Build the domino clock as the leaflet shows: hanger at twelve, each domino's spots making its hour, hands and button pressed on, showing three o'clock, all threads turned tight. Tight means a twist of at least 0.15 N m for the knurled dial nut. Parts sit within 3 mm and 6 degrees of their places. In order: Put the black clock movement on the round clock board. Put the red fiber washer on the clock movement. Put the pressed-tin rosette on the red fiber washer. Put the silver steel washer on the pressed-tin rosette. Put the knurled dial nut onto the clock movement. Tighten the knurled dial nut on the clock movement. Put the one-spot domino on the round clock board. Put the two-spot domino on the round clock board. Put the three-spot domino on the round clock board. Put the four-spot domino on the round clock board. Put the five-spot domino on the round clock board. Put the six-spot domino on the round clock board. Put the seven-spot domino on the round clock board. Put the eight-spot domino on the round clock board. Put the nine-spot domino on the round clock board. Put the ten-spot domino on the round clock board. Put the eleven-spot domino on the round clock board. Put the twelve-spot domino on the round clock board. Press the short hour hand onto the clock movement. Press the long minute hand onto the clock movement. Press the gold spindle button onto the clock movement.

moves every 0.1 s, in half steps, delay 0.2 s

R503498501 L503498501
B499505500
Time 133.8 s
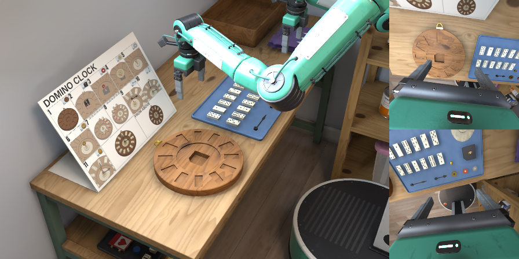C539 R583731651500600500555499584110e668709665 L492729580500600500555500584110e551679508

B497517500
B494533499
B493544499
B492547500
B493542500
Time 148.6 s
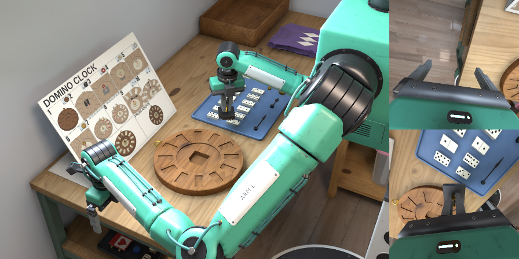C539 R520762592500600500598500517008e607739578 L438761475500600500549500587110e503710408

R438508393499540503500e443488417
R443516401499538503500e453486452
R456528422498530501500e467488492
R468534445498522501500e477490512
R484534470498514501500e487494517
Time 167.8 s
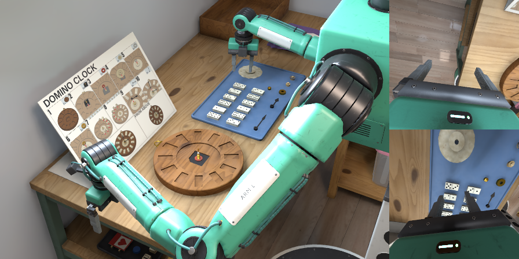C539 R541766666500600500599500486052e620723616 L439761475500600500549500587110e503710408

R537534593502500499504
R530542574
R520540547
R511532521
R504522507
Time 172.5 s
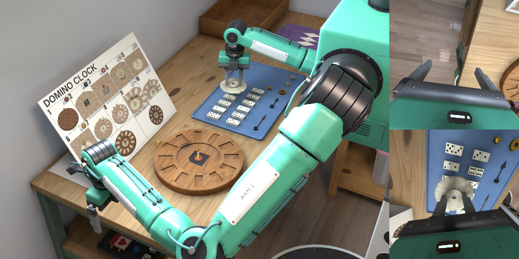C539 R529765635500600500599500487038e616730606 L439761475500600500549500587110e503710408

R455498379
R456498381
R454498382
R454498382498498501500e454508446
R456498381e454504446
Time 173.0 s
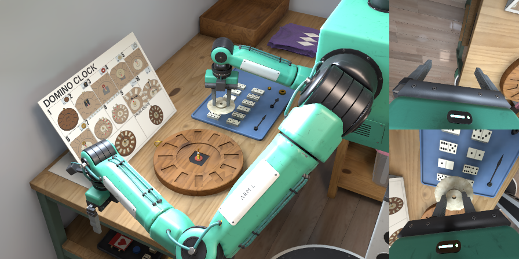C539 R516764604500600501599500488038e606735592 L438761475500600500549500587110e503710408

R456498381e454502442
R457498383e452500438
R459498386
R461500397
R469504416
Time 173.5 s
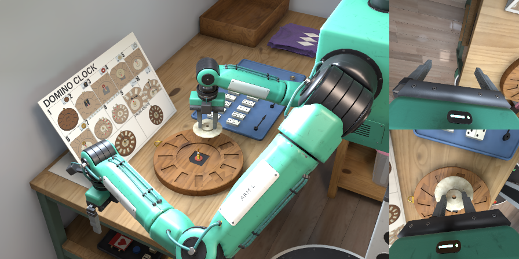C539 R504765572500600500599500488038e595736576 L438761475500600500549500587110e503710408

R479506440
R490510466
R496512486
R500508496
hold
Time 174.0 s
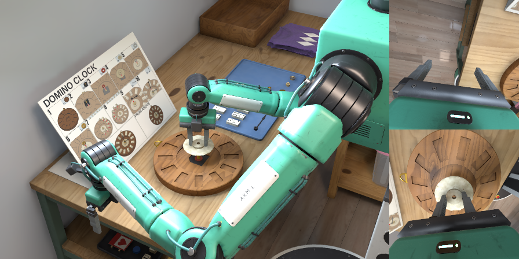C539 R497767555500600500599500488038e587735564 L438761475500600500549500587110e503710408

R503498501500498500500
hold
hold
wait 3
R504498502
hold
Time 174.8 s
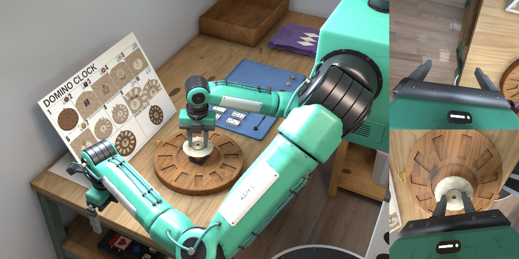C539 R497767555500600500599500489038e587735564 L438761475500600500549500587110e503710408

R504498502
hold
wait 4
R503512501
R503524501
R503530501
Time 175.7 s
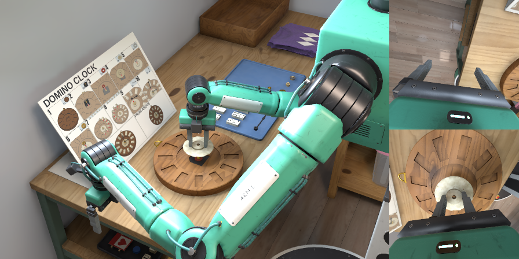C539 R497767555500600500599500489038e587735564 L438761475500600500549500587110e503710408

R503528501
R503522501
R503516501
R503516501
R503522501e501500506
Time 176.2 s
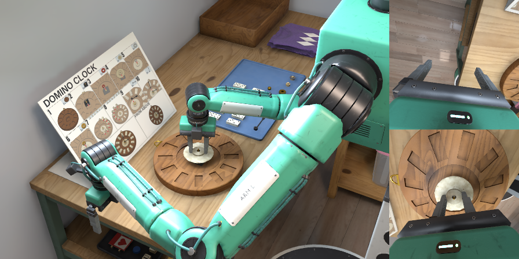C539 R497775555500600500599500489038e589736564 L438761475500600500549500587110e503710408

R503520501
R503514501
R503508501
hold
hold
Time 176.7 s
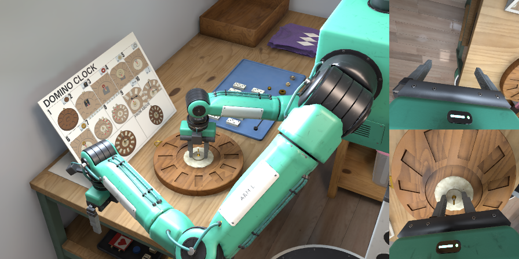C539 R497780555500600500599500489038e590736564 L438761475500600500549500587110e503710408

R503498501500500500511
hold
hold
hold
R501496502
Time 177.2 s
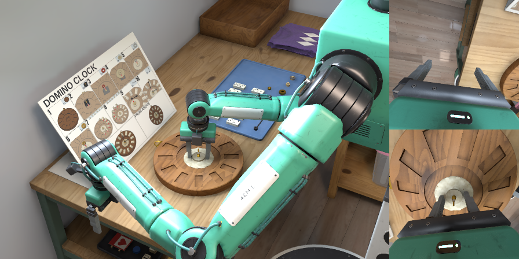C539 R497780555500600500599500489049e590736564 L438761475500600500549500587110e503710408

R501486502
R503472501
R503448501
R503430501
R505440504
R511462510500498500500
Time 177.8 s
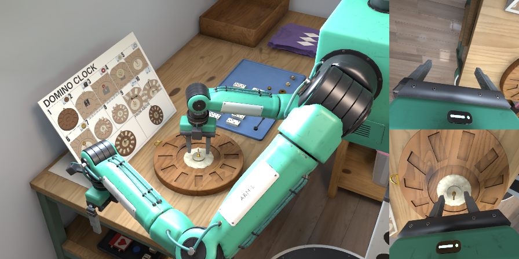C539 R497772555500600500599500489049e589736564 L438761475500600500549500587110e503710408

R524482527500496500500
R540494548500492500497e530506540
R557500573500486500497
R573500591500482500500
R582500600500482500500
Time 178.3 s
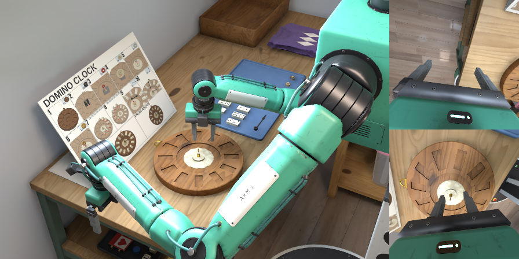C539 R503766563500600500600500494046e591736569 L438761475500600500549499587110e503710408

R584500603500482500500
R583498606500480500500e578494579
R584498608499480498497e580486579
R586500607499480498500e582482574
R586500607502480499500
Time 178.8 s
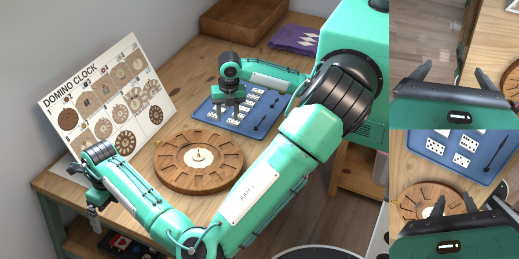C539 R524765589499600500599501512043e612738587 L439761475500600500549500587110e503710408

R585500605502480499500
R583498606500480500500
R584498608500480500500
R585500605500480500497
R586500607500480500500
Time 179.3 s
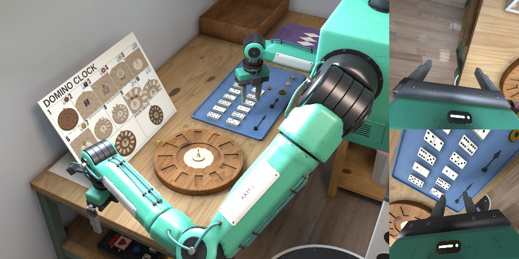C539 R546765617500600500596500530043e635731604 L439761475500600500549500587110e503710408

R585500605500482500500
R586498607502482499500
R585500605502480499500
R583502606500480500500
R582506604500480500497
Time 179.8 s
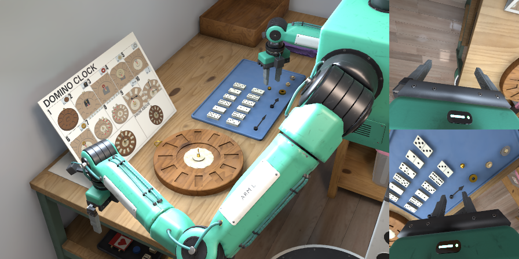C539 R569766646500600500589500546040e656718617 L439761475500600500549500587110e503710408

R580518601502482499500
R576530594502482499500
R560538573500486500500
R545542552500490500500
R525538529
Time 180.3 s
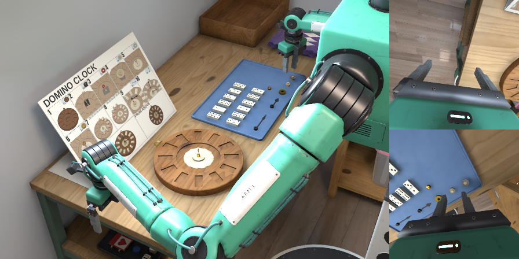C539 R589771672500600500579500561037e668706623 L439761475500600500549500587110e503710408

R513528513503498501500
R504514502
R502506499
hold
hold
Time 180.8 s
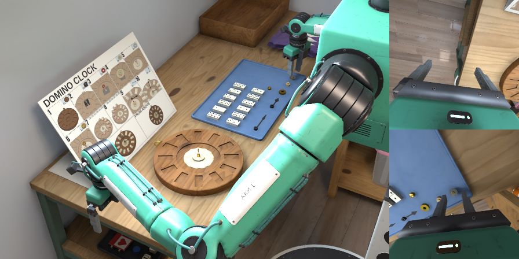C539 R594778678500600500577500564037e668706623 L439761475500600500549500587110e503710408

hold
hold
hold
R500498496
hold
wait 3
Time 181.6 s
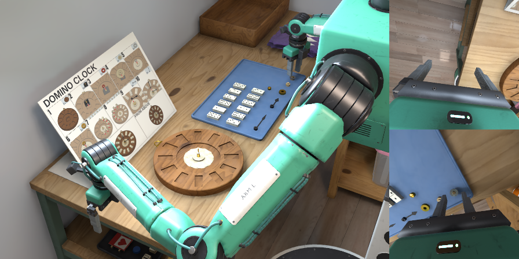C539 R594779677500600500577500564037e668706623 L439761475500600500549500587110e503710408

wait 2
R502502499
R500506500
R499516498
R499524498
R502520499
R502512499
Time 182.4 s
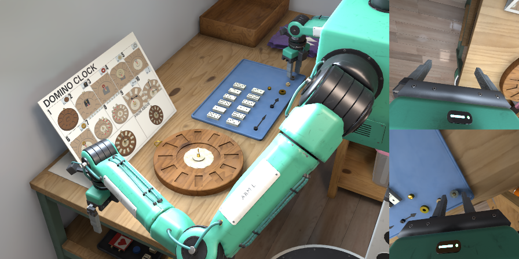C539 R594781677500600500577500564037e667707623 L439761475500600500549500587110e503710408

hold
R501502497500500500478
hold
hold
hold
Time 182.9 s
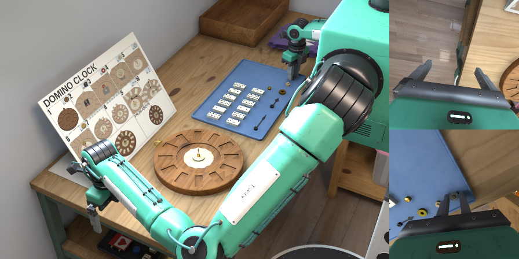C539 R594784678500600500577500564021e666708622 L439761475500600500549500587110e503710408

R502496499
R502486499
R502472499500500500490
R502446499
R501422497
R499418494
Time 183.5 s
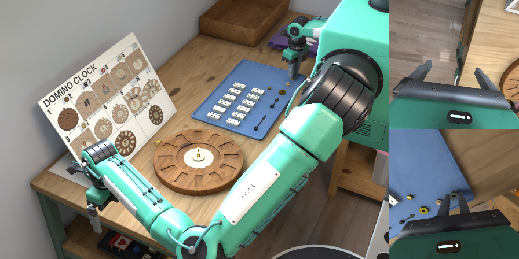C539 R594781677500600500577500564021e667707623 L439761475500600500549500587110e503710408

R493434488
R480460472
R466484453
R447496427
R431498409
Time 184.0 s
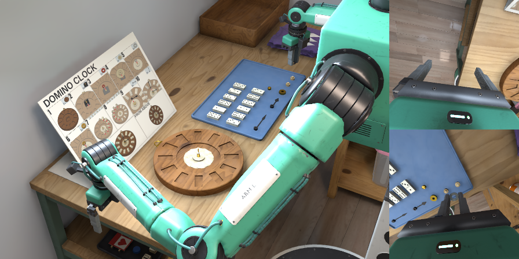C539 R591765674500600500577500564021e671701626 L439761475500600500549500587110e503710408

R422498398
R418498391
R418498391
R420498392
R420498392
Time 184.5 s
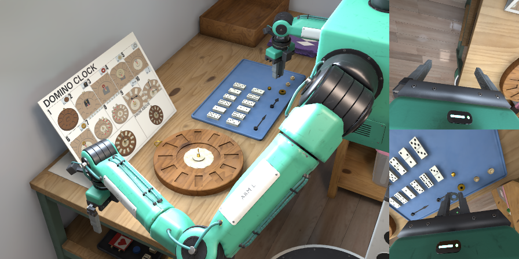C539 R571765649500600500577500564021e662711622 L439761475500600500549500587110e503710408

R419498393
R419498393
R419498393
R418498391
R419498393
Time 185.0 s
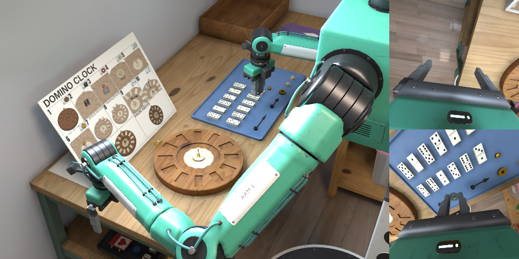C539 R549765621500600500577500564021e643723615 L439761475500600500549500587110e503710408

R420498395
R419498393
R419498393
R419498393
R420498395
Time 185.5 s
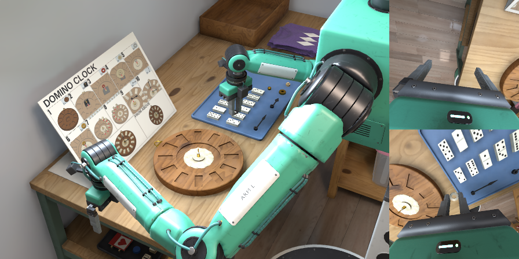C539 R527765593500600500577500564021e619732602 L439761475500600500549500587110e503710408

R420498395
R426498400
R429498405
R443502425
R460508445
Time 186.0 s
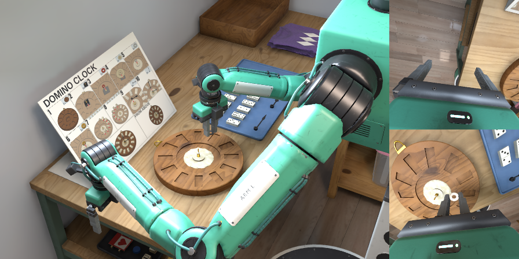C539 R505765565501600500577499564021e596734585 L438761475500600500549500587110e503710408

R479510471
R492510486
R499508498
hold
hold
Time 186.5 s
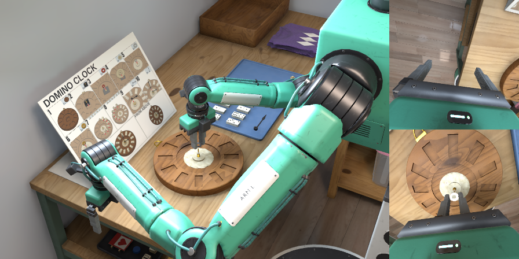C539 R497767555500600500577500564021e586733577 L439761475500600500549500587110e503710408

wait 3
R506500501
R507500503
R504498502
hold
hold
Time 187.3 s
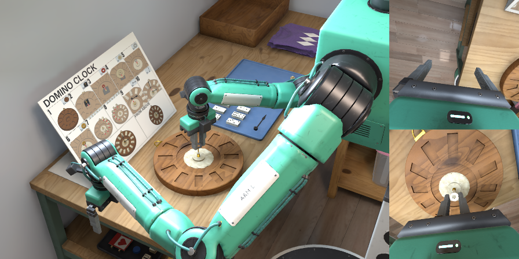C539 R497768555500600500577500564021e586733577 L438761475500600500549500587110e503710408

hold
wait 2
R503512501
R503528501e500498504
R503536501
R501532502
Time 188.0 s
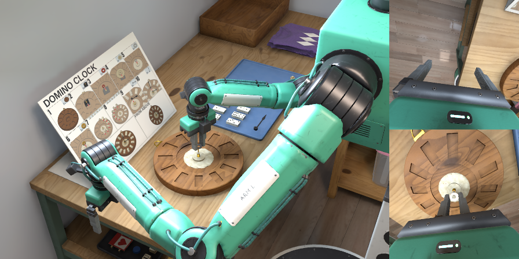C539 R497770555500600500577500564021e586733576 L438761475500600500549500587110e503710408

R503526501
R503516501
R503514501
R503512501
R503508501
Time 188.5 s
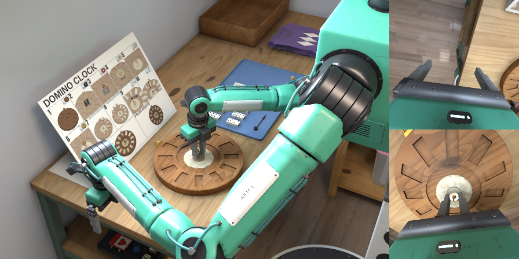C539 R497777555500600500577500564021e588733577 L438761475500600500549500587110e503710408

hold
hold
hold
R501498502500500500510
hold
hold
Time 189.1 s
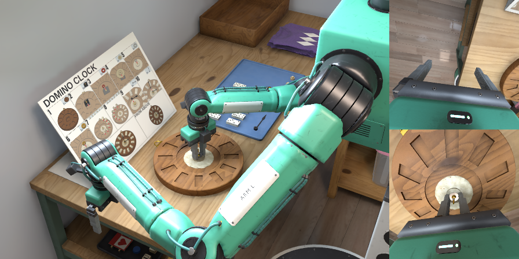C539 R497779555500600500577500564021e588733576 L438761475500600500549500587110e503710408

hold
R502492499
R502480499
R503460501
R503438501
R504438502
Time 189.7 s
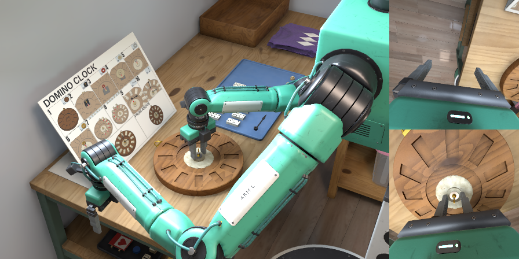C539 R497777555500600500577500564031e588733576 L438761475500600500549500587110e503710408

R506458506500496500500
R517480520500490500500
R533492538500480500500
R552498560500466500500
R569500580500454500500
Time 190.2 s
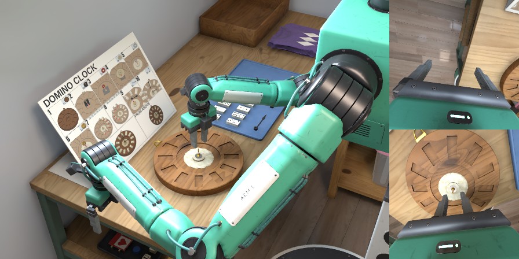C539 R498766557500600500575500566031e587732579 L438761475500600500549500587110e503710408

R582500593500446500503
R587498601500442500500e582476609
R590500606499438498500
R589500605499440498500
R589500605500440500500
